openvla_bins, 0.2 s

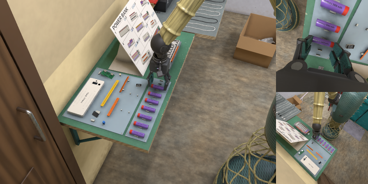R 98 -44 1243, 2 67 74, -94 -25 25, 64. Camera 926, -3 -67 -74

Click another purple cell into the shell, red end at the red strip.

128 116 119 128 130 129 123
